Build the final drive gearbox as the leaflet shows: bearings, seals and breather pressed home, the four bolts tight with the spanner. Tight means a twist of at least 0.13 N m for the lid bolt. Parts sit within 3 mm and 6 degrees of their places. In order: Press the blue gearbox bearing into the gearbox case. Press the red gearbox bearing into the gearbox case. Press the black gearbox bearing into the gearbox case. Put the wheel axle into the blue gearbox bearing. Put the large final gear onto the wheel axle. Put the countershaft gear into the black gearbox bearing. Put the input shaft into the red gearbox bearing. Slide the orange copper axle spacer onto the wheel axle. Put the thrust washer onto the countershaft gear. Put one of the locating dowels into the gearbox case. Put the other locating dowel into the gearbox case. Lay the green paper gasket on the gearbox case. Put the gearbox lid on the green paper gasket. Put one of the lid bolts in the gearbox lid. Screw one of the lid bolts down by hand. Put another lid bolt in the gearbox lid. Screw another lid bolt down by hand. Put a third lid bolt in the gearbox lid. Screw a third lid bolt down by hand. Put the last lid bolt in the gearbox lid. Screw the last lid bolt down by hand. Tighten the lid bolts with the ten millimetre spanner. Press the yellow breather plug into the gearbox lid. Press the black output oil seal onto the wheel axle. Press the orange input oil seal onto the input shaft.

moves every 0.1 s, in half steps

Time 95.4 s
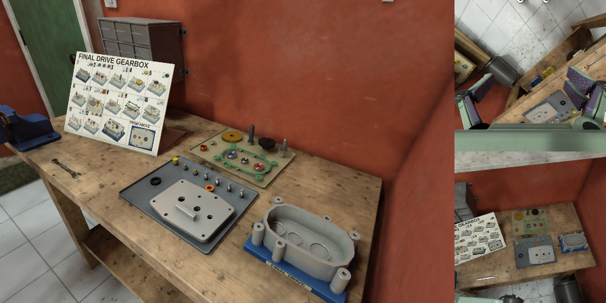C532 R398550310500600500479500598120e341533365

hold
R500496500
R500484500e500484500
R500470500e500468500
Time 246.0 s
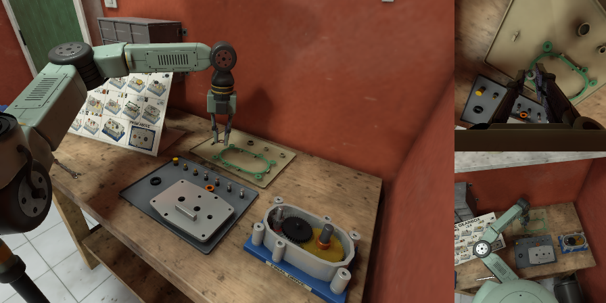C532 R502587407500600501600500496019e412533395

R549488392497516500500
R549486389497516500500
R550484391500516500500
R550484393499516499500e561492494
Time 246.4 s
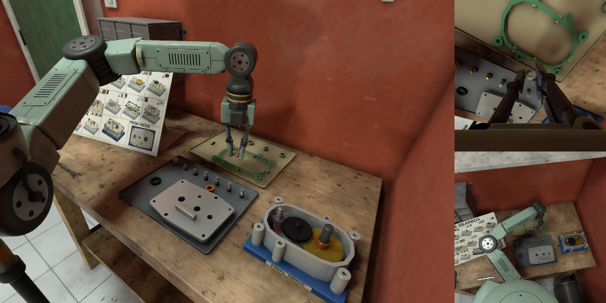C532 R513584383500600501599500484019e422529394

R550482393497518500500
R550480393497518500500
R550478391500518500500
R549478395500516500500
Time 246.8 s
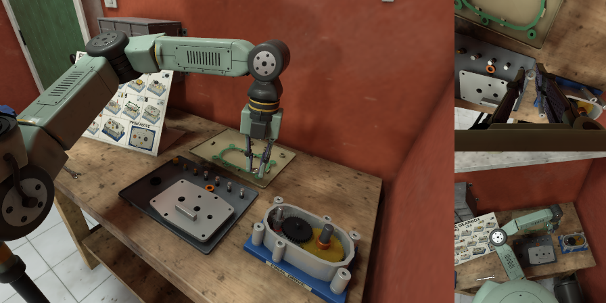C532 R525580360500600501596501471019e438526391

R549478395499516499500
R550478393499518499500e584502469
R547480396499518499500e590520469
R543486403500518500500e583516465
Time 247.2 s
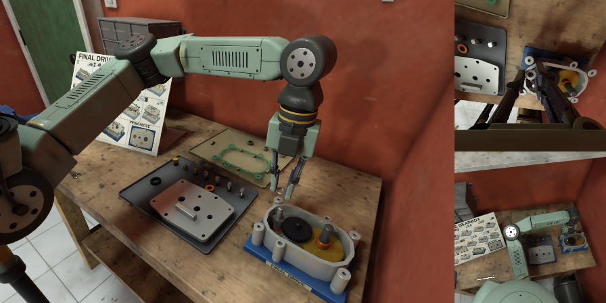C532 R535575337500600500591500458019e457526384

R538494416500516500500e569504462
R530510436499510499500e550506471
R519526459499506499500
R507534482
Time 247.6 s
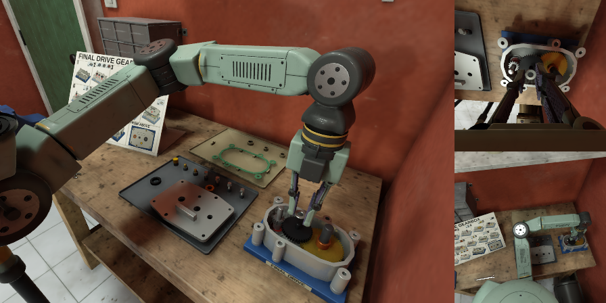C532 R541578325500600500588500452019e469528378

R501530496
R500518500
hold
hold
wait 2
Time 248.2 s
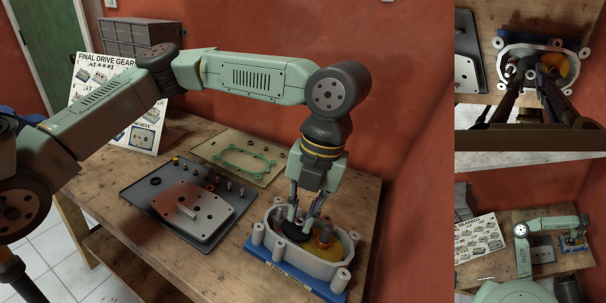C532 R541581324500600500588500452019e469529378

R499500501
R500502503
R500506503
R500508503
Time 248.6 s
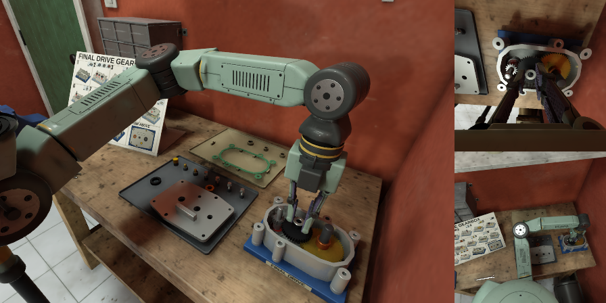C532 R541582325500600500588500452019e469530379

R500510500
R500510500
R500510500
R500510500
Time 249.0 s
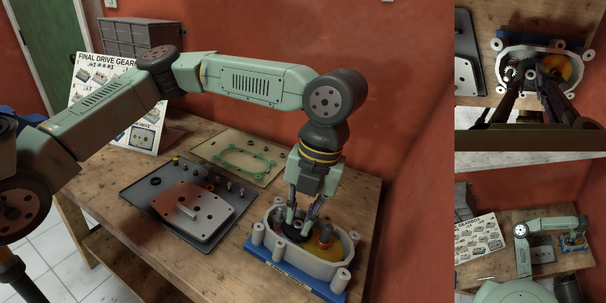C532 R541584325500600500588500452019e469531379

R500508500
R500504500
R500502500
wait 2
R500500500500500500514
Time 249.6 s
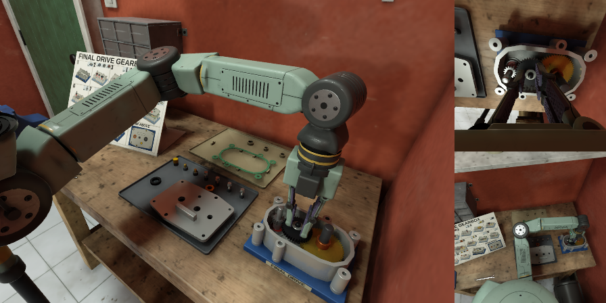C532 R541585325500600500588500452019e469531379

R500500500500500500509
hold
hold
hold
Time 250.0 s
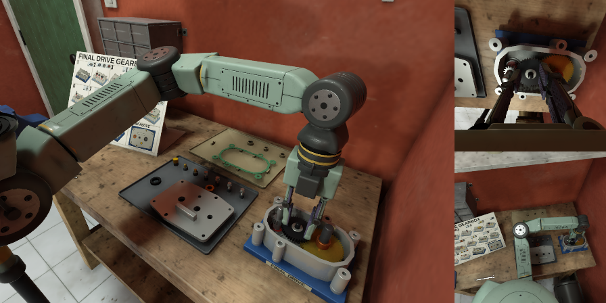C532 R541585325500600500588500452033e469531379

hold
hold
hold
hold
R500478500
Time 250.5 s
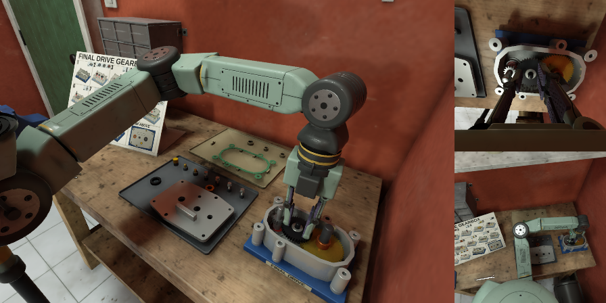C532 R541585325500600500588500452028e469531379

R500458500
R497448503
R491452508500500500490
R474468528
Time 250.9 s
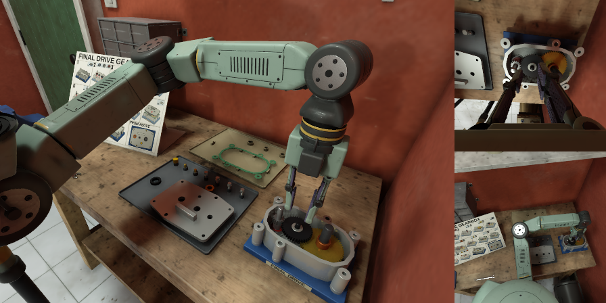C532 R540574326500600500587499451027e467527378

R455486551
R439502567
R429514576
R424520579e407524548
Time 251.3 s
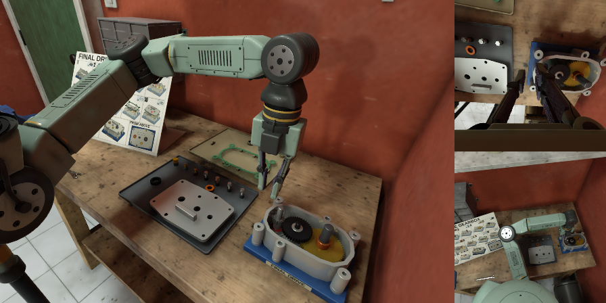C532 R525575341501600500588499452018e451527387

R421520579501500501500e404528542
R419522578
R418522576
R418520576
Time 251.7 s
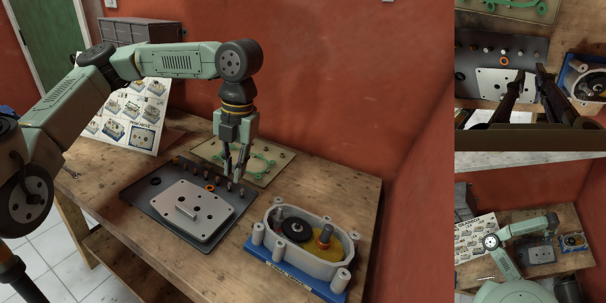C532 R507580358501600500587499452018e429533395

R418518573501502501500
R418514573
R418510573e393500489
R417508572e393494481
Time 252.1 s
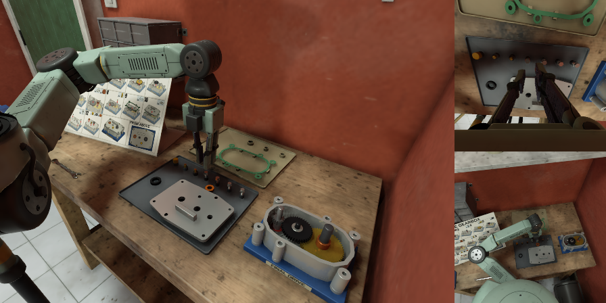C532 R489583374501600500587500451018e404537395

R421508565e408508480
R432516557
R450522543
R470524526
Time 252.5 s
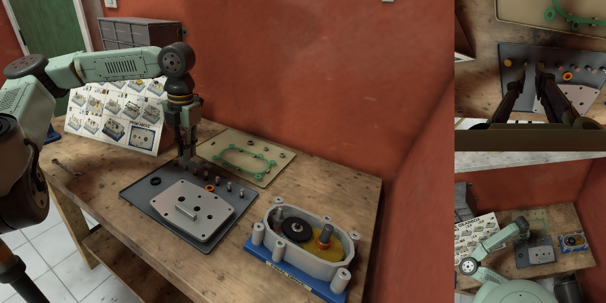C532 R475587385500600500587500451018e387540391

R488524511
R499516504
hold
hold
hold
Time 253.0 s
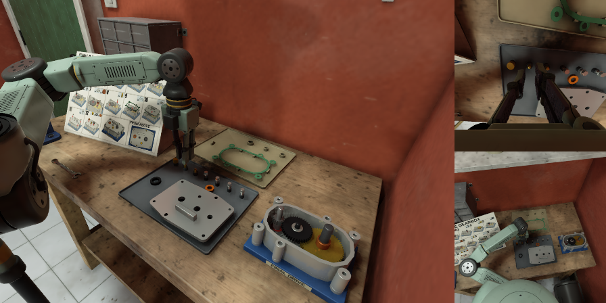C532 R474589386500600500587500451018e385542391

hold
R497516500
R494532500
R497534500
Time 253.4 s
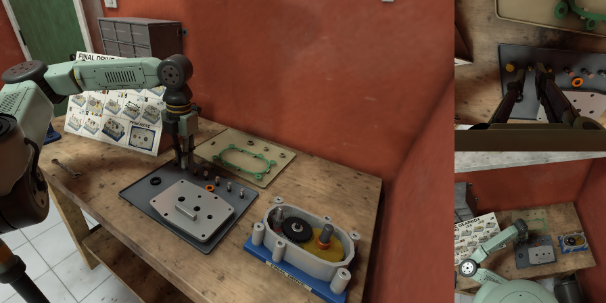C532 R474594386500600500587500451018e385544391

R500528500
R500516500
hold
hold
R500500500499500501482
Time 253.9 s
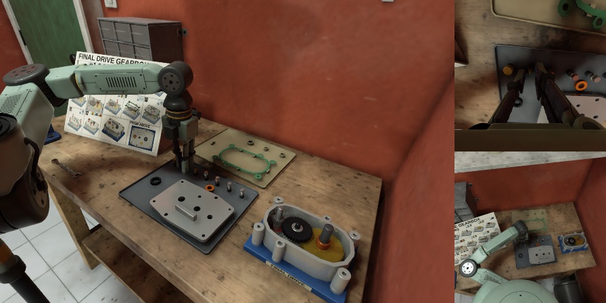C532 R474597386500600500587500451018e384546391

hold
hold
hold
hold
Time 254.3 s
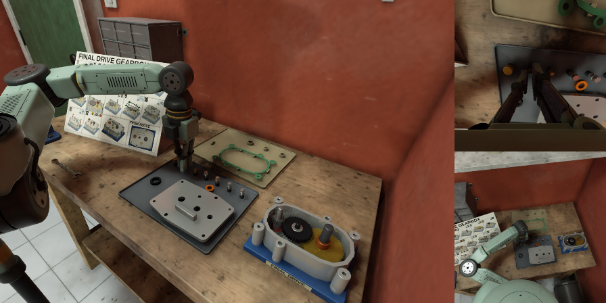C532 R474597386499600500587500451007e385546391

hold
hold
hold
hold
hold
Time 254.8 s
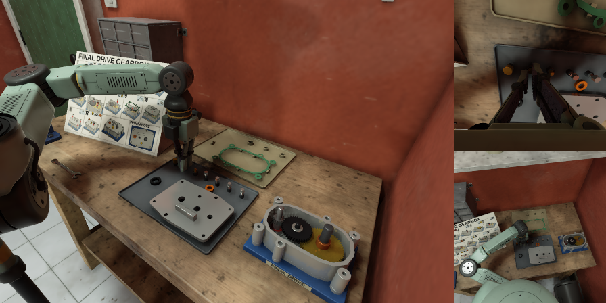C532 R474597386499600500587500451006e385546391

R500478500
R501456499
R513452485
R528460465
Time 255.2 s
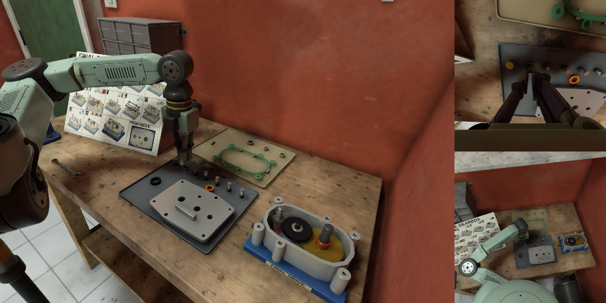C532 R475589385500600500587500451006e386542391

R549472439500500500500
R565482415
R573490405e594474517
R575492405
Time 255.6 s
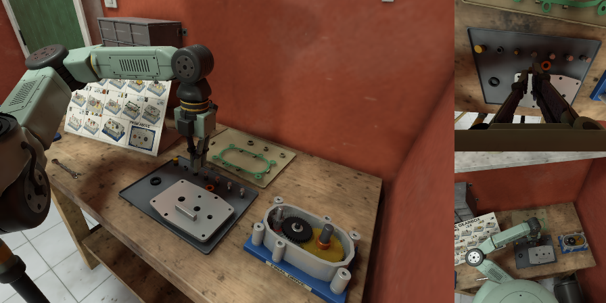C532 R488585368499600501587501451006e403535394

R575490405
R575488405
R577486407
R575482405e614482480
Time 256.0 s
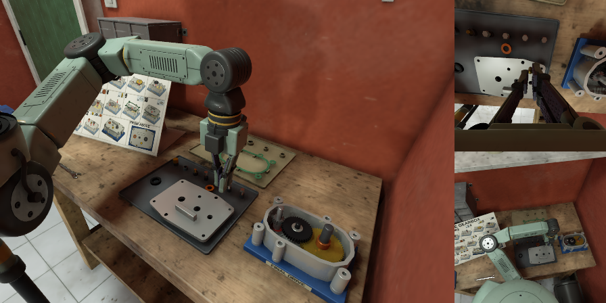C532 R505582348499600500587501451006e428527393

R574480404e621506478
R571480404e618506470
R564482405e603488457
R560484406e590478449
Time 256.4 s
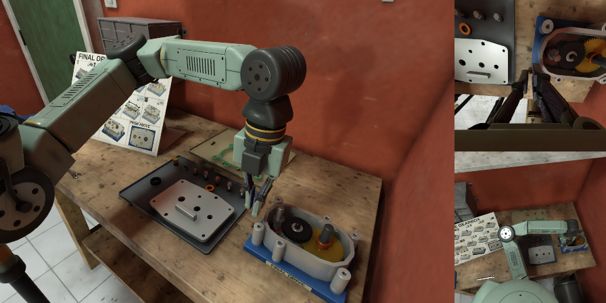C532 R521578327499600500587501451006e453526386

R551492423500500497500e573486455
R539502443e561512469
R523516467e544536488
R509524486e523534500
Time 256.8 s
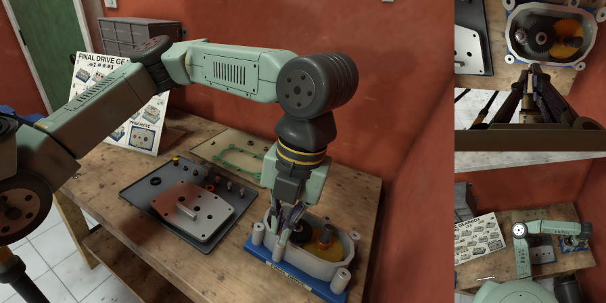C532 R529578313500600501587500451006e468527378

R503516497
R500504500
hold
hold
hold
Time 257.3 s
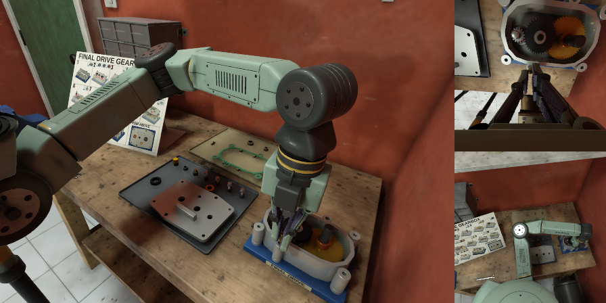C532 R530580313501600500587500451006e468529379

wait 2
R500504500
R501506501499500501500
hold
R500502500
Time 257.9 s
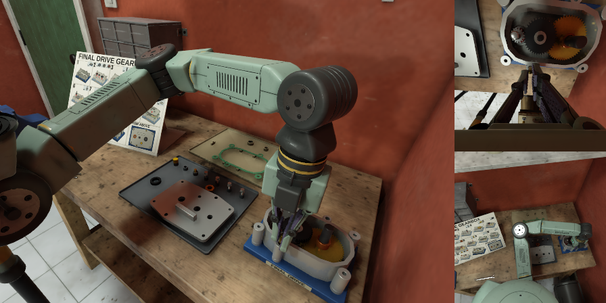C532 R530581313500600500587500451006e469530379

hold
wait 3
R500502500
R500506500
R500508500
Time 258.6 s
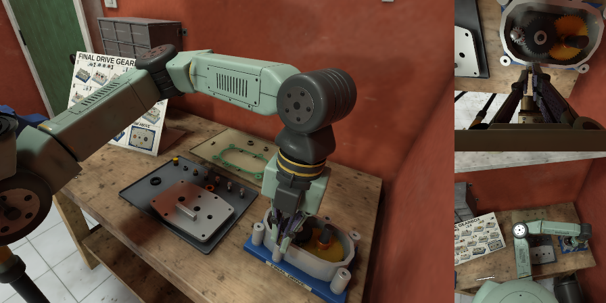C532 R530582313500600500587500451006e469530379

R500508500
R500508500
R500508500
R500508500
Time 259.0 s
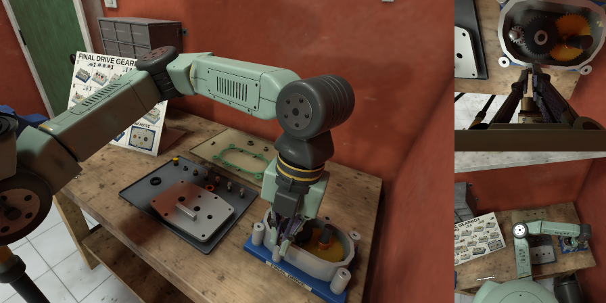C532 R530583313500600500587500451006e469531379

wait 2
R500504500
R500502500500500500515
R500502500500500500509
hold
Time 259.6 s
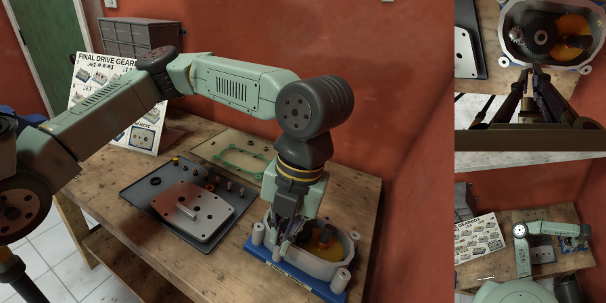C532 R530584313500600500587500451010e469531379

hold
hold
hold
R500478500
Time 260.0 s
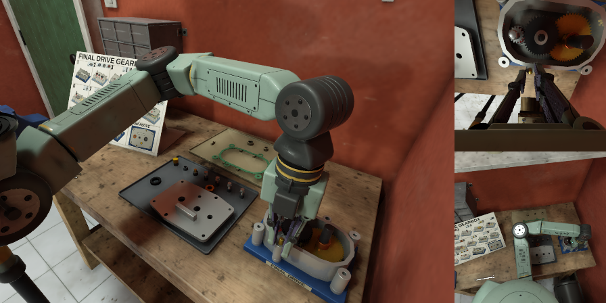C532 R530583313500600500587500451016e469531379

R497460506
R483464525500500500503
R468480550
R453496575
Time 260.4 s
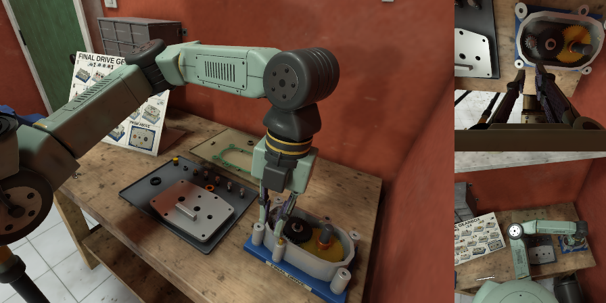C532 R525577321500600500587500451019e463528382

R442510592e410522553
R436518601e401534553
R433520601e397538546
R433520598
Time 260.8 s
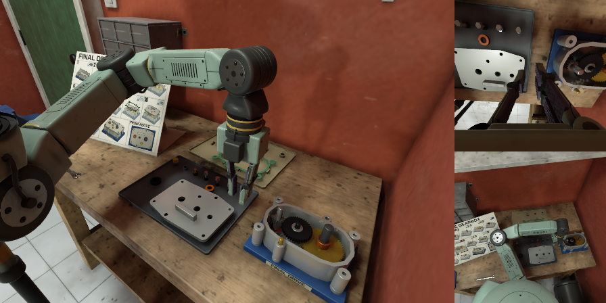C532 R510581343501600499587499451019e441535393

R434520599501500501500e384510523
R434516599e382496510
R430512600e383506505
R427508598e391518499
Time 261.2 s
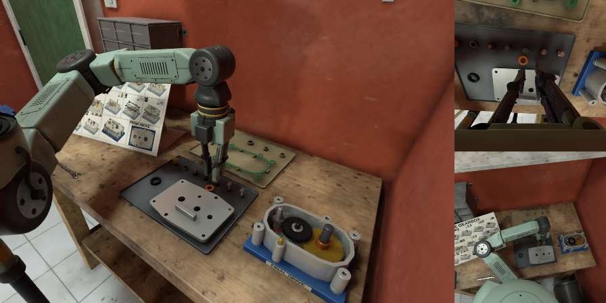C532 R495584364500600500587500451019e415538396

R430506592e396496487
R442514578e413488481
R454522561
R472528538
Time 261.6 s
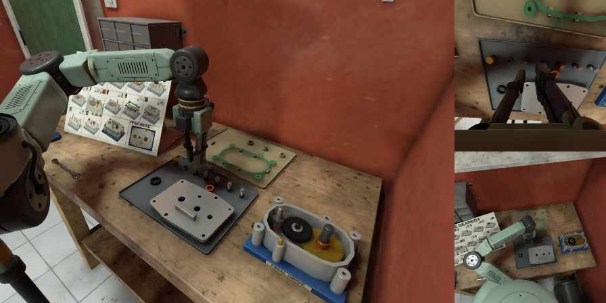C532 R483587380500600499587500451019e395539393

R490528515
R497518503
hold
hold
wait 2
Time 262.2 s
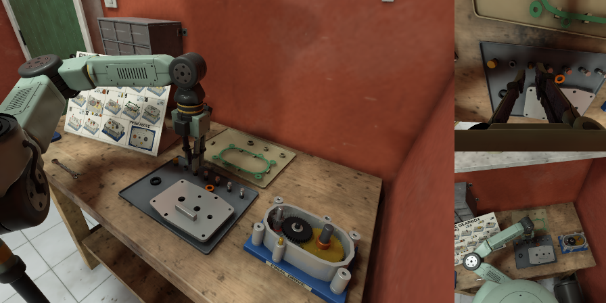C532 R482590381500600500587500451019e393541393

R501514499
R501528499
R500530500
R500522500501500499500
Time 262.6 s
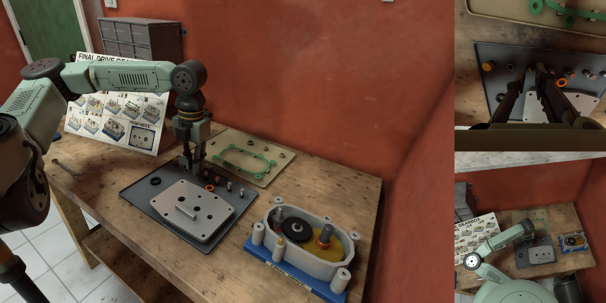C532 R482595381500600500587500451019e393543394

R500512500
hold
hold
hold
R500498500500500500481
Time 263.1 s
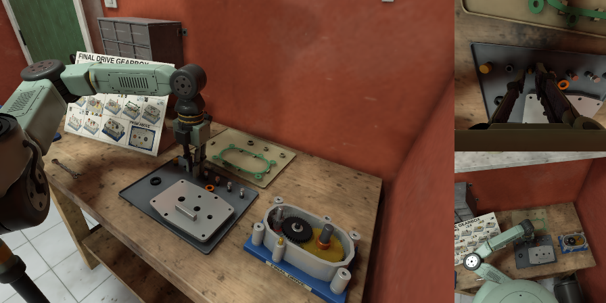C532 R482597381500600500587500451019e393544394

hold
R500500500
hold
hold
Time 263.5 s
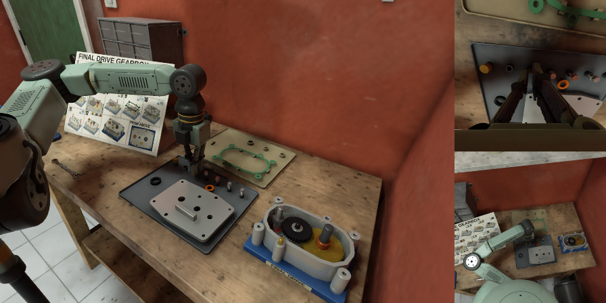C532 R482596381500600500587500451007e393543394

hold
hold
hold
hold
hold
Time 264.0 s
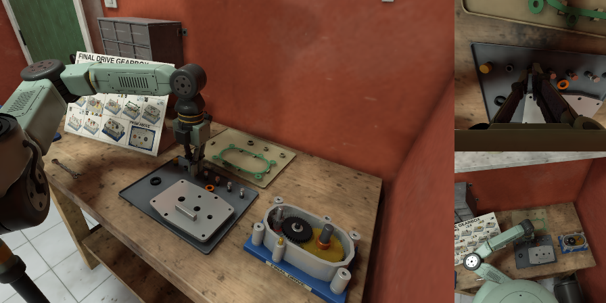C532 R482596381500600500587500451006e393543394

R500478500
R503456497
R517452489
R536456477
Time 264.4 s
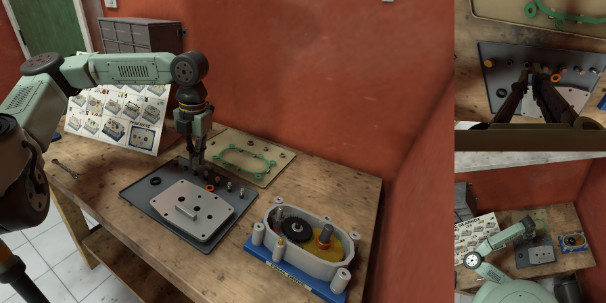C532 R485588379500600500587500451006e395539394

R564468457
R586480439
R596486433
R598488431e617482498
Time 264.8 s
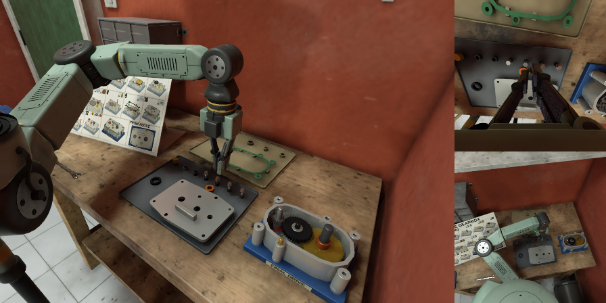C532 R504583366499600501587501451006e416532395

R598486431499500499500
R599484433
R599480433
R599480433
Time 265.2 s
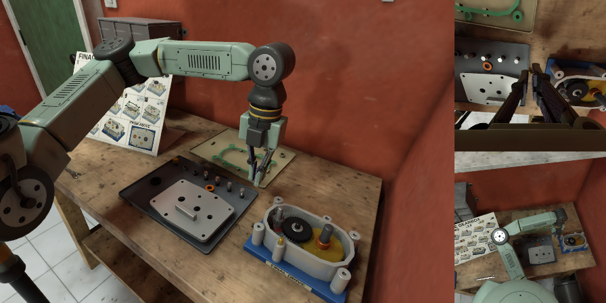C532 R525579351499600500587501451006e442528391

R599480433
R598482431
R593482432
R588486435
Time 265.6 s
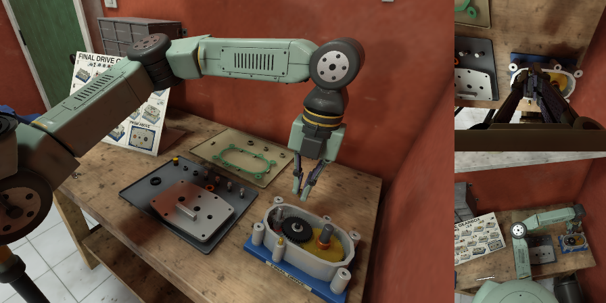C532 R547575336499600500587501451006e465525379

R575500445
R559516457
R534526478
R513528493
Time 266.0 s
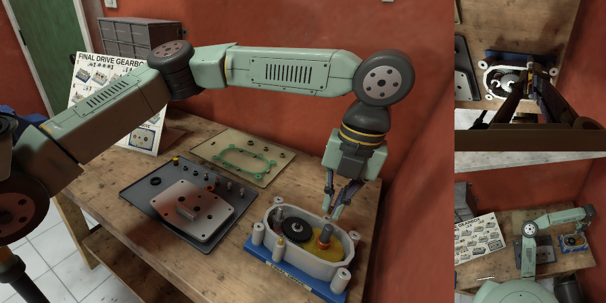C532 R557579328500600500587500451006e478527370

R501518501
R500506503
hold
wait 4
R500504500
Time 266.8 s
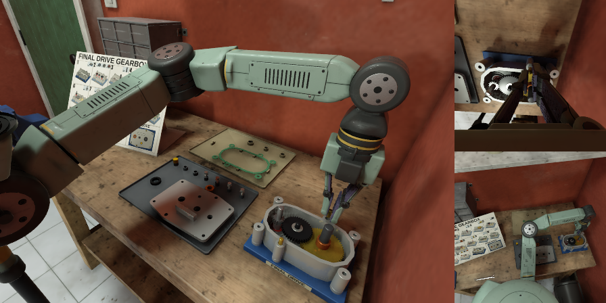C532 R557580329500600500587500451006e478528371

R500506500499500501500
hold
hold
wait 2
R500502500
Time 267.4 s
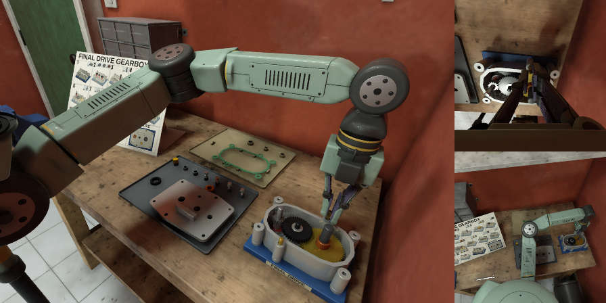C532 R557581329500600499587500451006e478529371

R500504500
R500508500
R500508500e504512501
R500508500
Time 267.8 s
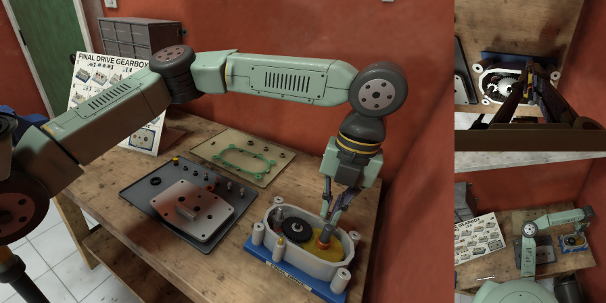C532 R557582329500600499587500451006e478530371

R500508500
R500508500
R500506500
hold
